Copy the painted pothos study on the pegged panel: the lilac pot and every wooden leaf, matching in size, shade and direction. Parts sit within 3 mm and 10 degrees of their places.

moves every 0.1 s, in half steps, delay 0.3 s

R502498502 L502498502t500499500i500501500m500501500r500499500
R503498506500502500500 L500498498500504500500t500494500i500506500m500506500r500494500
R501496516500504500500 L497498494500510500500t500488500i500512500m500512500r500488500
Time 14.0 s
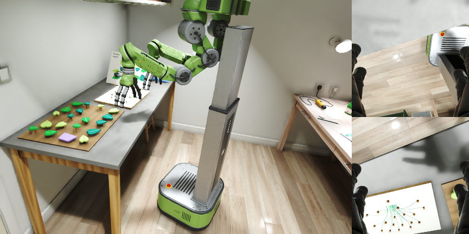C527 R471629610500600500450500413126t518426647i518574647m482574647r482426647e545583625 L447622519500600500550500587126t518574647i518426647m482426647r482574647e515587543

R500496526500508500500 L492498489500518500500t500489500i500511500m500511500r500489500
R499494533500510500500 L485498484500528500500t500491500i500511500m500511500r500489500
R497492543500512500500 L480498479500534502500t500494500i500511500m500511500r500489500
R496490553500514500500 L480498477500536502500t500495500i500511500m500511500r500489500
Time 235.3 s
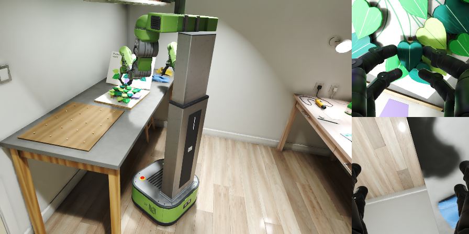C527 R500648734500600500410500544126t518426647i518574647m482574647r482426647e519610663 L410658685500600500403500475031t518522647i518475647m482481645r482520645e440612615

L501504496
L502512495500498500500
L502520495
L501522496
L501518496
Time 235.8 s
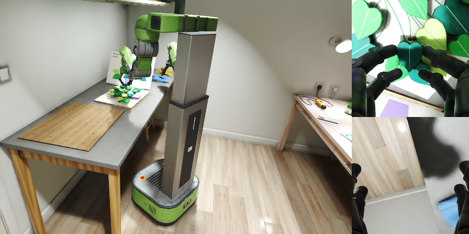C527 R500648734500600500410500544126t518426647i518574647m482574647r482426647e519610663 L410659684500600500403500474031t518522647i518475647m482481645r482520645e440613615

L501512497
L501510497
L501510497
L499510496
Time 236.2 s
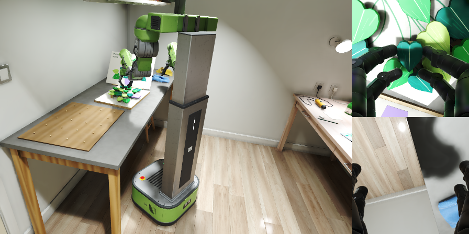C527 R500648734500600500410500544126t518426647i518574647m482574647r482426647e519610663 L410664684500600500403500474031t518522647i518475647m482481645r482520645e440614614

L499510496
hold
hold
Lt500498500i500505499
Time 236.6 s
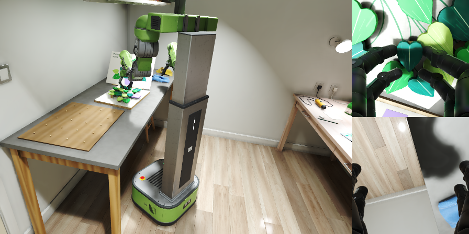C527 R500648734500600500410500544126t518426647i518574647m482574647r482426647e519610663 L410666684500600500403500474031t518522646i518475647m482481645r482520645e440615614

L501500497t500499500i500502500
Lt500501500i500499500m500499500r500501500
L501500496t500501500i500499500m500498500r500502500
L501498496t500502500i500498500m500497500r500503500
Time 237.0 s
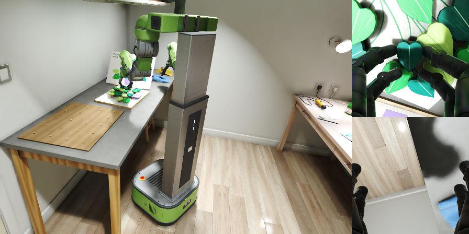C527 R501648734500600500410500544126t518426647i518574647m482574647r482426647e519610663 L410666684500600500403500474031t518522647i518475647m482481645r482520645e440615614

L501496496t500503500i500498500m500497500r500503500
L501490497t500505500i500496500m500496500r500504500
L499478498t500503500i500499500m500496501
L499458498t500507500i500495499m500491501r500509501
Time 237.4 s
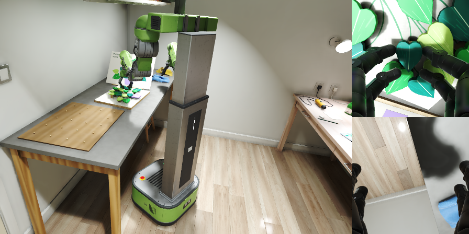C527 R500648734500600500410500544126t518426647i518574647m482574647r482426647e519610663 L410666684500600500403500474036t518524646i518472647m482478645r482522645e440615614

L494438496t500511500i500490499m500486501r500513501
L479422495t500514500i500486500m500483501r500516501
L459414493i500490500m500488500r500512500
L435424491
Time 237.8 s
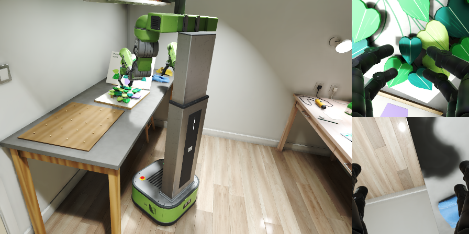C527 R500648734500600500410500544126t518426647i518574647m482574647r482426647e519610663 L410658684500600500403500474050t518533646i518467647m482469646r482531646e440612615

L415446487t500502500
L402466485m500499500
L397480485
L397490485
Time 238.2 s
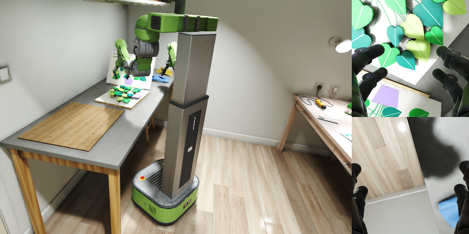C527 R501648734500600500410500544126t518426647i518574647m482574647r482426647e519610663 L397643683500600500403500474069t518542646i518457647m482458647r482542646e432602617

L399496484
L404498485
L415496487
L439498489
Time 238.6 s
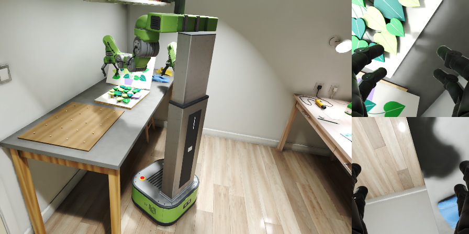C527 R500648734500600500410500544126t518426647i518574647m482574647r482426647e519610663 L375640680501600499403501474070t518543647i518457647m482457647r482543646e420593619

L463498492
L485498494
hold
hold
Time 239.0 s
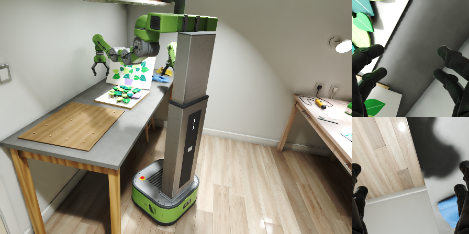C527 R500648734500600500410500544126t518426647i518574647m482574647r482426647e519610663 L361640678501600499403501474070t518543647i518457647m482457647r482543646e411585620

L503500497501500502500
hold
hold
hold
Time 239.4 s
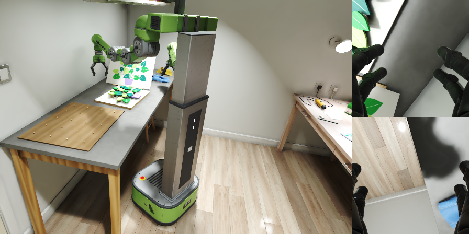C527 R500648734500600500410500544126t518426647i518574647m482574647r482426647e519610663 L361640678500600500403500474070t518543647i518457647m482457647r482543646e411585620

hold
hold
hold
hold
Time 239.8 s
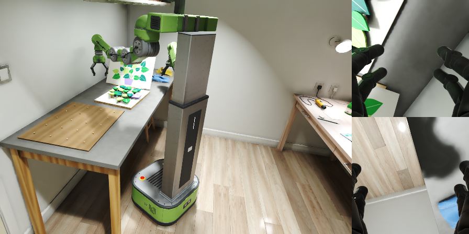C527 R500648734500600500410500544126t518426647i518574647m482574647r482426647e519610663 L361640678500600500403500474070t518543647i518457647m482457647r482543646e411585620

hold
hold
hold
hold
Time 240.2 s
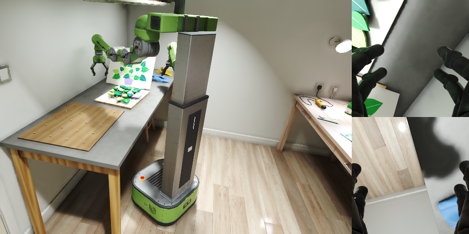C527 R500648734500600500410500544126t518426647i518574647m482574647r482426647e519610663 L361640678500600500403500474070t518543647i518457647m482457647r482543646e411585620

done
